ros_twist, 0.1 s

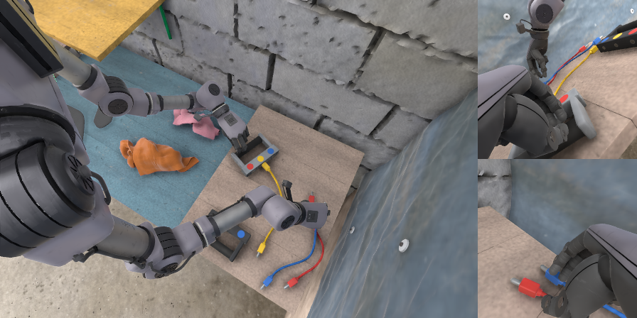R 504 -362 57, 30 21 -93, 73 -68 8, 28, tips 15 25 124, 22 68 126, 5 68 125, -11 40 66, -27 37 60. L 416 -40 43, 4 -42 -91, -8 90 -42, 3, tips 16 -41 121, 22 -59 124, 5 -59 123, -11 -40 64, -27 -38 59. Base. Camera 196 -419 917, 21 35 -91, 84 -54 -2

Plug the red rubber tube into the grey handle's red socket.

right_twist: {linear: {x: 0.000, y: 0.000, z: 0.000}, angular: {x: 0.00, y: 0.00, z: 0.00}}
right_gripper: {position: 0.028}
right_thumb: {thumb_x: 0.000, thumb_y: 0.000, thumb_z: 0.000}
right_index: {index_x: 0.000, index_y: 0.000, index_z: 0.000}
right_middle: {middle_x: 0.000, middle_y: 0.000, middle_z: 0.000}
right_ring: {ring_x: 0.000, ring_y: 0.000, ring_z: 0.000}
right_little: {little_x: 0.000, little_y: 0.000, little_z: 0.000}
left_twist: {linear: {x: 0.000, y: 0.000, z: 0.000}, angular: {x: 0.00, y: 0.00, z: 0.00}}
left_gripper: {position: 0.010}
left_thumb: {thumb_x: -0.005, thumb_y: 0.106, thumb_z: 0.025}
left_index: {index_x: -0.002, index_y: -0.049, index_z: 0.008}
left_middle: {middle_x: 0.000, middle_y: -0.044, middle_z: 0.013}
left_ring: {ring_x: 0.000, ring_y: 0.002, ring_z: 0.024}
left_little: {little_x: 0.000, little_y: 0.002, little_z: 0.016}
cmd_vel: {linear: {x: 0.000, y: 0.000}, angular: {z: 0.00}}
